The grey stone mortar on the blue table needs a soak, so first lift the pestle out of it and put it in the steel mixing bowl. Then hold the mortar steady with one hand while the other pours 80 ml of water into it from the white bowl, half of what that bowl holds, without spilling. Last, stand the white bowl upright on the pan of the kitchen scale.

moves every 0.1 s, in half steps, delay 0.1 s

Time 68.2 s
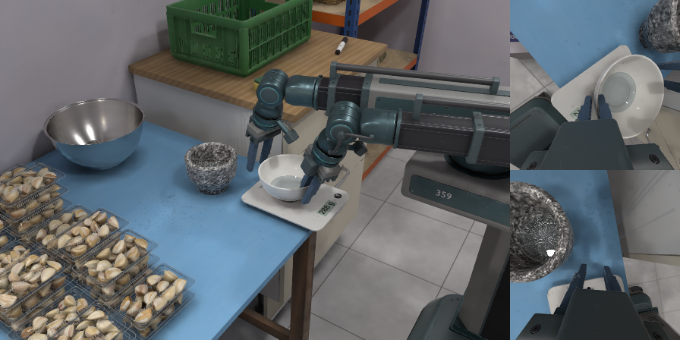C534 R503680519484597520577500564032e538619499 L529678481474593526458465584012e571619459

L500498500500498500540
L503498500500500500537
L503498500
hold
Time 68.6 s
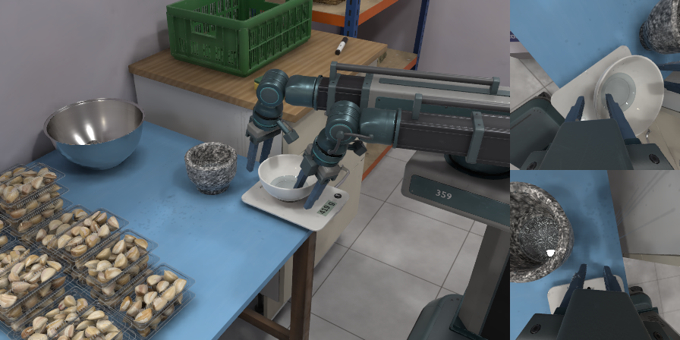C534 R503680519484597520577500564032e538619499 L529678481474593526458465584052e571619459

hold
hold
hold
R501496498 L501496498
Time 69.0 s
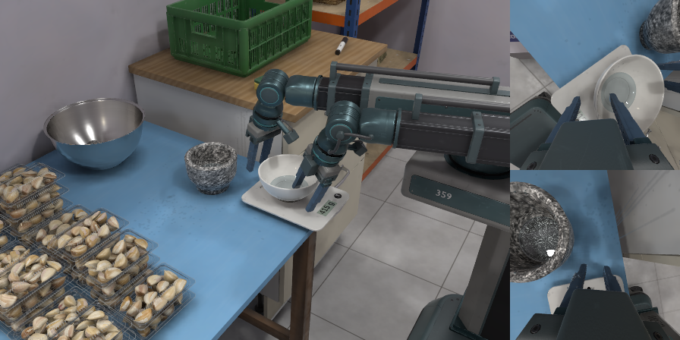C534 R503680519484597520577500564032e538619499 L529678481474593526458465584056e571619459

R501486498e500490500 L501488498e499490502
R500472500e500476500 L501474498e499476502
R502456501e502462501 L503458500e500462500
R503444500e504456498 L503446500e501456498
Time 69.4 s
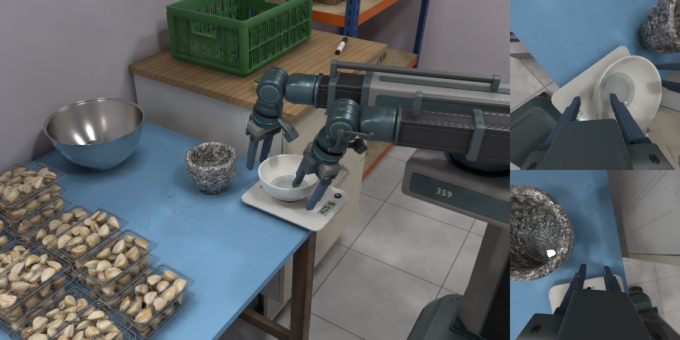C534 R503677519484597520577500564032e538615499 L529675481474593526458465584056e571615459

R503434500e508452493 L502436501e506452495
R501436498e506454495 L500436500e504454495
R501440498e501454498 L501442498e500454500
R501438498e501454498 L501440498e500454500
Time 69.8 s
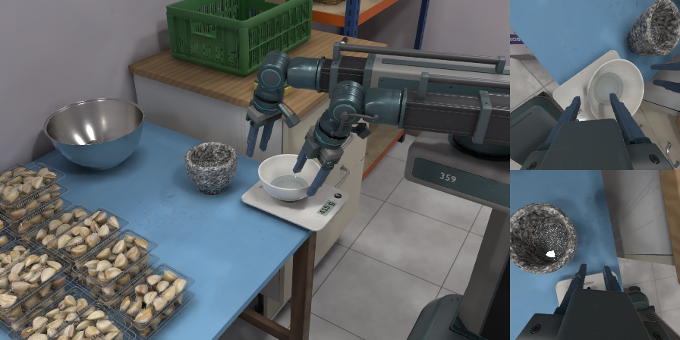C534 R503668519483596521577500564032e538607499 L529665481473592527458463583056e572607458

R502440501e503454500 L501442498e500454500
R503440500e503454500 L501442498e500454500
R501440498e503454500 L501442498e499454502
R501444498e500454500 L502446501e498454503
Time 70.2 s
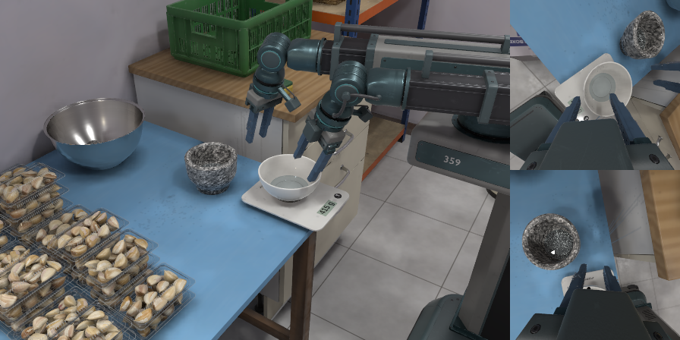C534 R503657519483596521577500564032e538595499 L529654481473592527458464583056e571595458

R501456498e496458505 L502458501e492458507
R502474501e498476503 Le494476505
Re499494502 L501492498
hold
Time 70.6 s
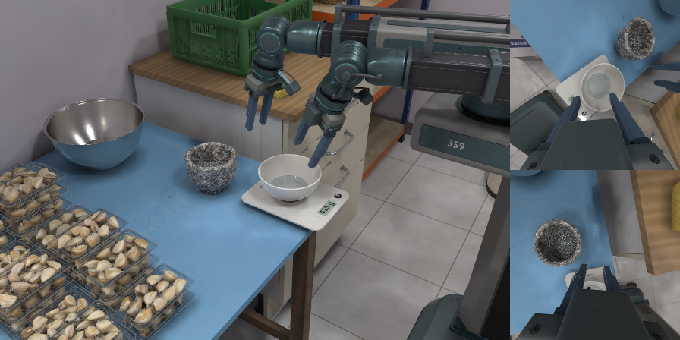C534 R503650519484597520577500564032e538589499 L529648481474593526458465584056e571589459

hold
L503498500
hold
hold
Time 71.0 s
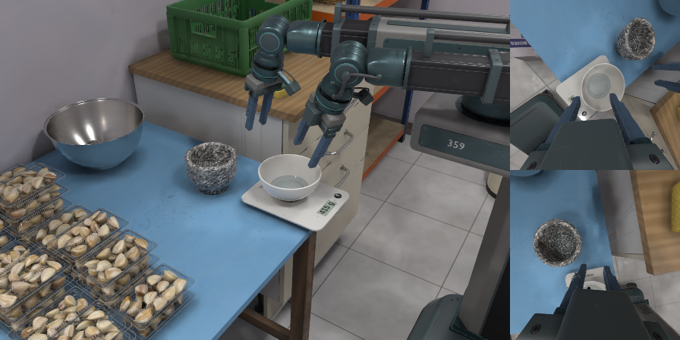C534 R503650519484597520577500564032e538589499 L529648481474593526458465584056e571589459

hold
hold
hold
hold
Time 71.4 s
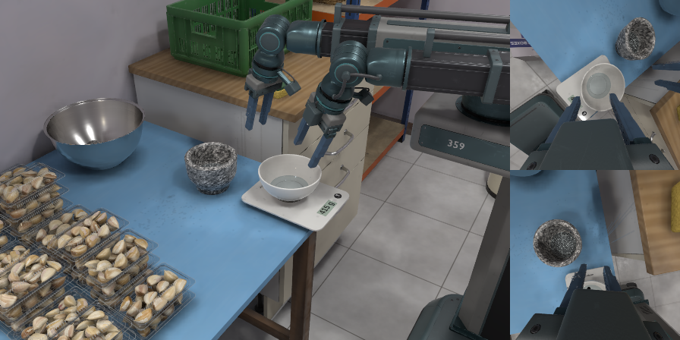C534 R503650519484597520577500564032e538589499 L529648481474593526458465584056e571589459

hold
hold
hold
hold
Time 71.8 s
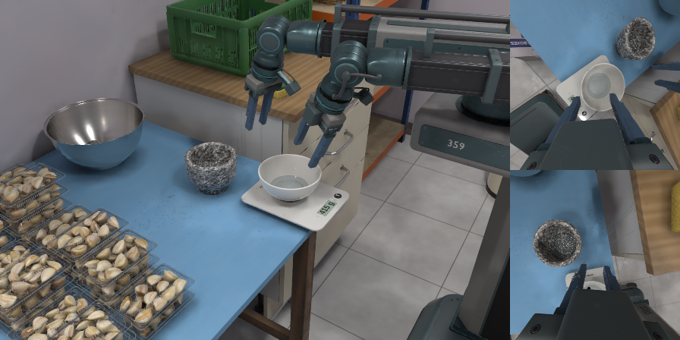C534 R503650519484597520577500564032e538589499 L529648481474593526458465584056e571589459

hold
hold
hold
hold
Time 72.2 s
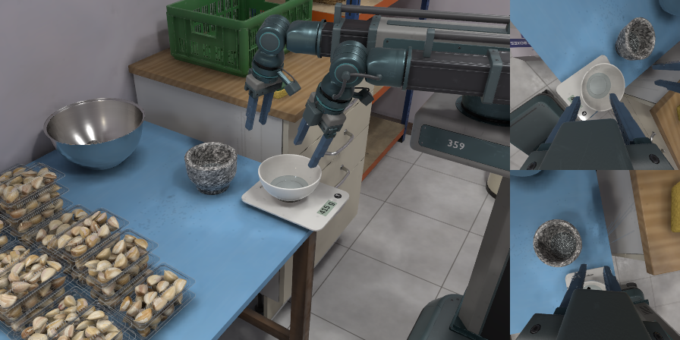C534 R503650519484597520577500564032e538589500 L529648481474593526458465584056e571589459

done
